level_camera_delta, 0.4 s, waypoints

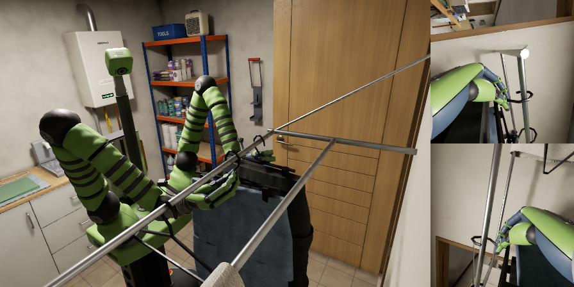R 21 346 622, 83 -44 34, 38 0 -93, 1, tips 15 31 146, 21 48 143, 6 46 144. L 117 357 757, -19 -44 -88, -98 0 21, 1, tips 15 -31 147, 24 -50 144, 6 -45 144. Camera 1723, -3 37 93, 100 8 0

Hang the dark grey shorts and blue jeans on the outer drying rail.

R499519502500500500499t503519498i498486493m499497498 L500507500500500500499t506480498i495518491m500500500
